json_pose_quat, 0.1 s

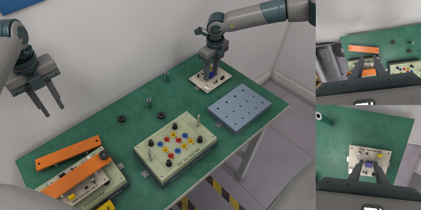R 681 -307 31, 0 0 -100, 7 -100 0, 42. L 697 334 260, 0 0 -100, 6 -100 0, 35. Base. Camera 106 295 819, 56 -31 -77, -56 -83 -7
{"right": {"position": [0.681, -0.307, 0.031], "rotation": [0.002, -0.999, -0.033, -0.002], "gripper": 0.042}, "left": {"position": [0.697, 0.334, 0.260], "rotation": [0.001, -1.000, -0.031, -0.002], "gripper": 0.035}, "base": [0.000, 0.000, 0.000]}

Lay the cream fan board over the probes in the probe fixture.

{"right": {"gripper": 0.018}}
